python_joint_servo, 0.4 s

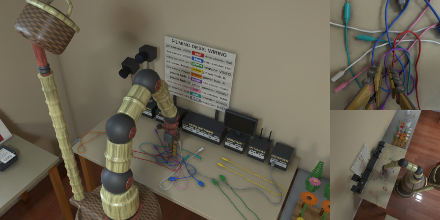R joints -5 17 42 94 0 27 95, 536 43 897, 0 0 -100, -100 -1 0, 15. Torso joints 296. Base. Camera -595 -626 2271, 66 41 -63, 52 -85 -1
arm.servo_j([-0.083, 0.288, 0.725, 1.649, -0.003, 0.477, 1.650])
arm.gripper.move(0.015)
torso.move(0.296)
base.move(0.000, 0.000, 0.000)

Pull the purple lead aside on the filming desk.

arm.servo_j([-0.082, 0.300, 0.733, 1.643, -0.003, 0.459, 1.648])
